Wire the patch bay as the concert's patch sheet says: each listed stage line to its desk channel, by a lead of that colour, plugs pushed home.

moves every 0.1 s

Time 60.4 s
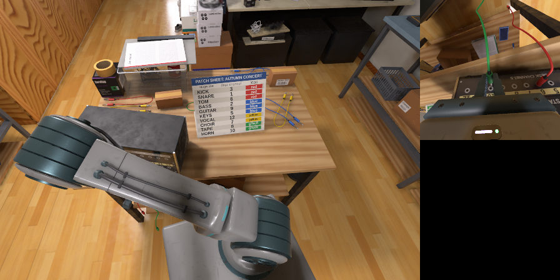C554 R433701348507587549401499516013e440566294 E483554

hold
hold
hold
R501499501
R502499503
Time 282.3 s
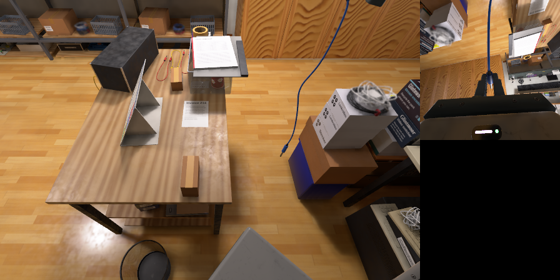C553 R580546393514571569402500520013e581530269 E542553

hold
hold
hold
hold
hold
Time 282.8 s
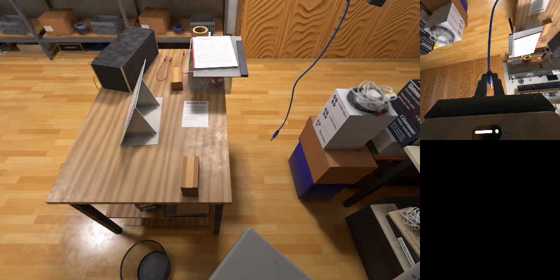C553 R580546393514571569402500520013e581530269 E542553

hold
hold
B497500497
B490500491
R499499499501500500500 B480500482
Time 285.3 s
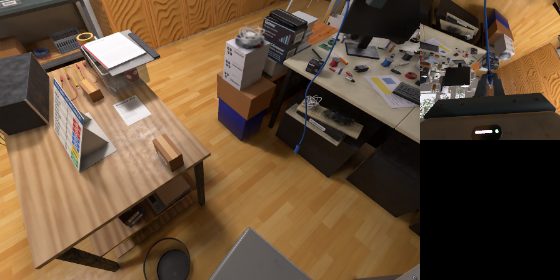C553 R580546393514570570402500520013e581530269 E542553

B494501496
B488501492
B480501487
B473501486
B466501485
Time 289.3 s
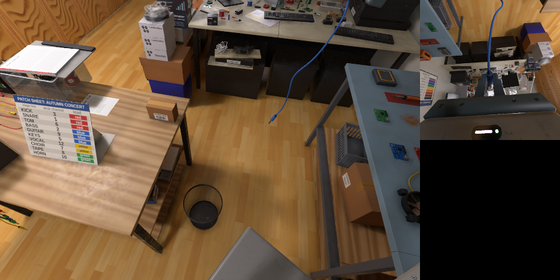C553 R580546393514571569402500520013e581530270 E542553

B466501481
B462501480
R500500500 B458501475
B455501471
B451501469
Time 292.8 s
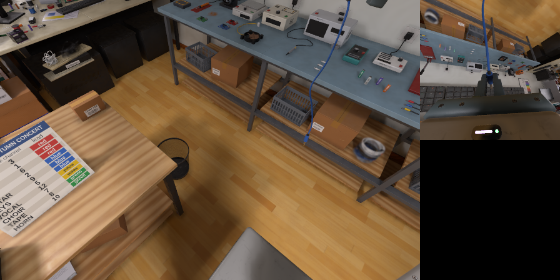C553 R581546393514570570402500520013e581530269 E542553

B452501472
B455501475
B459501476
B463501478
B468500482
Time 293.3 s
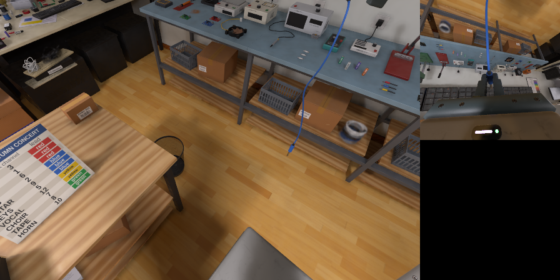C553 R580546393514570570402500520013e581530270 E542553

R499500501 B472500485
B476500487
B480500487
B484500490
B488500492
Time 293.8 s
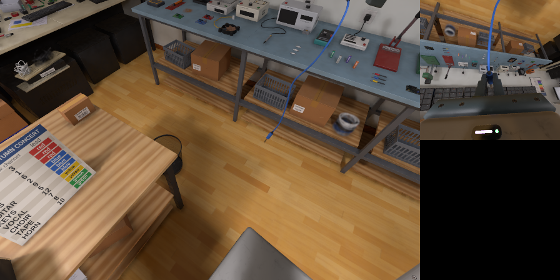C553 R580546393514570570402500520013e581530269 E542553

B493500495
hold
B497500498
B493500498
B487500498
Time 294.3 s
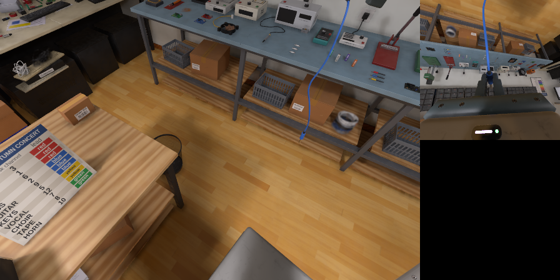C553 R580546393514571569402500520013e581530269 E542553

B481500500
B475500501
B471500503
B466500503
B461500504
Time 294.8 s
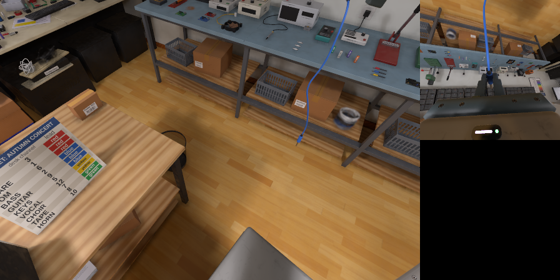C553 R580546393514571570402500520013e582530270 E542553

B456500503
B452499503
B448499503
B444499502
B440500500
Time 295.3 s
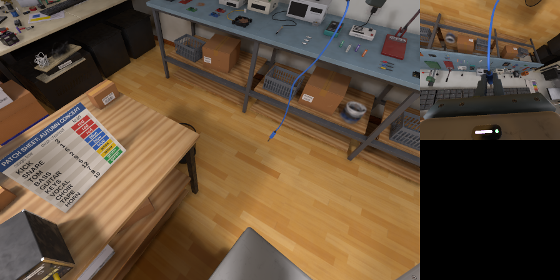C553 R580546393514571570402500520013e583530271 E542553

B437500500
B434500500
B431500501
B429500501
B427500502
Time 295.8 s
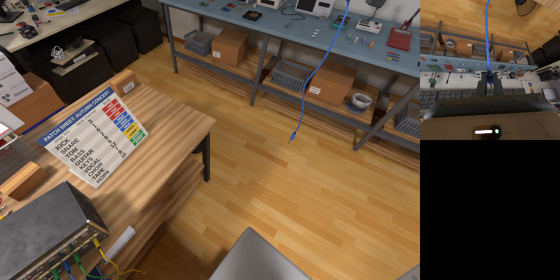C553 R580546393514570570402500520013e583530272 E542553

B426499502
B424499502
B424500500
B423500499
B423500500
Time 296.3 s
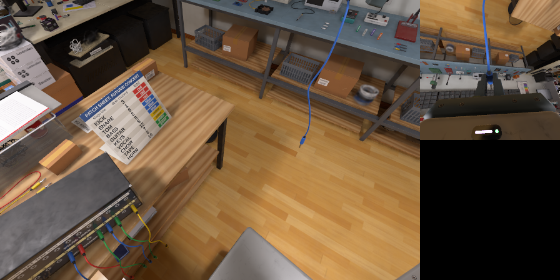C553 R580546393514570570402500520013e583530272 E542553

B423500501
B424500501
B425500502
B427500502
B429500501
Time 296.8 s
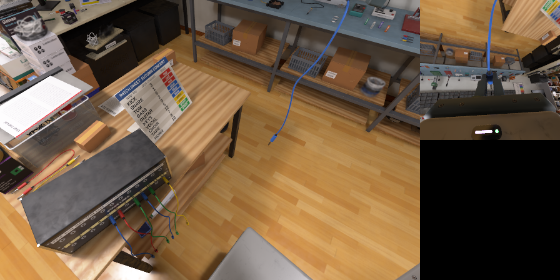C553 R580546393514570570402500520013e583530272 E542553

B431500501
B433500501
B436500501
B439500501
B443500501
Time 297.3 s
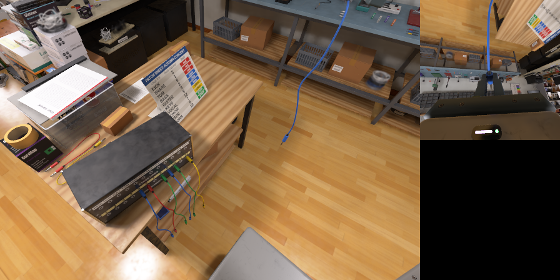C553 R580546393514570570402500520013e581530269 E542553

B447500501
B451500501
B455500501
B460500501
B465500501
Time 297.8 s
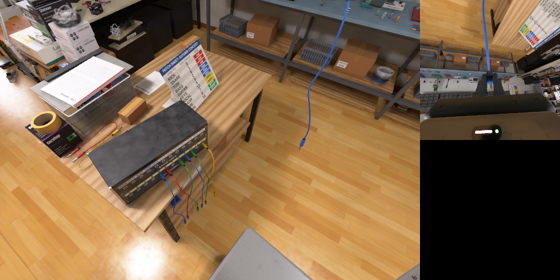C553 R580546393514570570402500520013e581530269 E542553

B470500501
B475500500
B480500500
B485500500
B490500500
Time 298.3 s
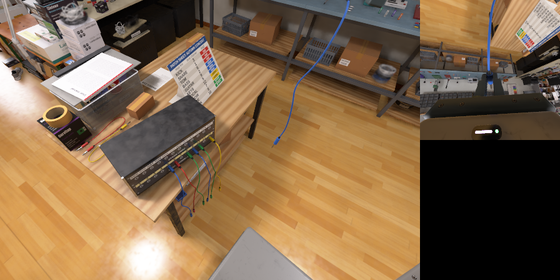C553 R580546393514570570402500520013e581530269 E542553

hold
B495500503
B489499511
B480499521
B472499531
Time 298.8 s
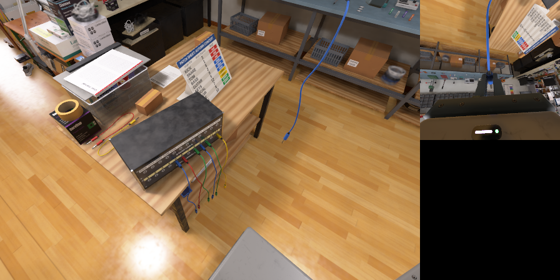C553 R580546393514571570402500520013e580530268 E542553

R497499499 B464498538
B456498547
B449497554
B443497559
B438496565
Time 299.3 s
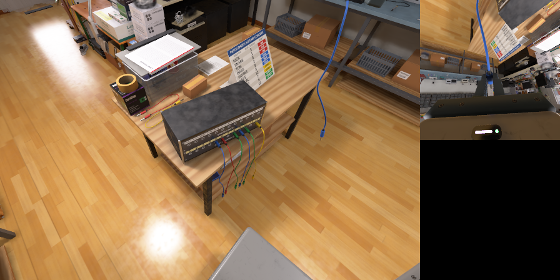C553 R580546393514571570402500520013e584530270 E542553

R499499499 B434496568
B430495572
B428495574
B427494576
B428494575
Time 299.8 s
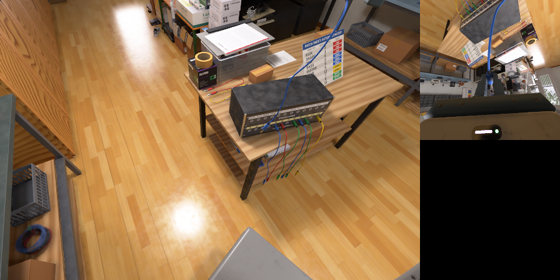C553 R580546393514570570402500520013e580530269 E542553

B429495573
B431495570
B434495568
B438496564
B444496557
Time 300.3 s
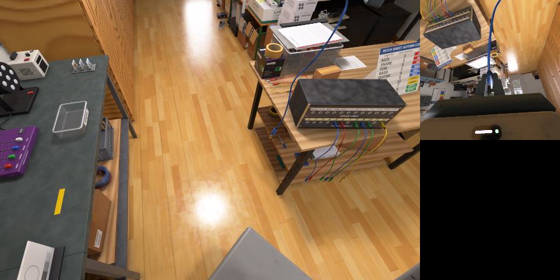C553 R580546393514570570402500520013e581530269 E542553

B450497551
B457497545
R502501500 B464498535
B472498528
B480499518
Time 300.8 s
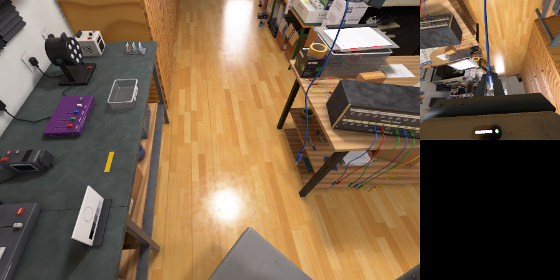C553 R580546393514570570402500520013e581530269 E542553

R503500501 B489499509
hold
hold
hold
hold
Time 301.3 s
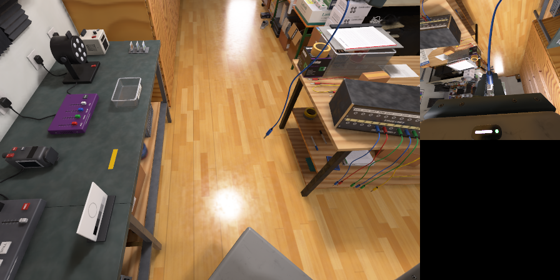C553 R580546393514571570402500520013e580530269 E542553

hold
hold
hold
hold
hold
